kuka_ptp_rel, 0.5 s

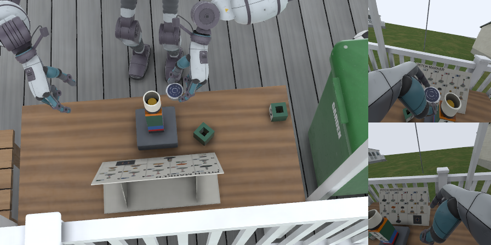R joints 58 36 -19 120 56 -81 52, 693 -114 340, -3 59 -81, 100 5 0, 48, tips 21 11 154, 22 105 155, 9 54 92. L joints 109 77 -94 141 32 -63 128, 618 227 331, 38 -52 -77, -81 -58 -1, 30, tips 22 -23 153, 22 -93 154, 8 -55 79. Torso joints 463. Camera 1290 356 1804, -35 -6 -93, -14 99 -1

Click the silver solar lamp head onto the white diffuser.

R: GRIP(48.2)
L: PTP_REL {A1 0.24, A2 -0.48, A3 0.76, A4 1.02, A5 0.75, A6 -0.23, A7 -0.44}
L: GRIP(15.0)
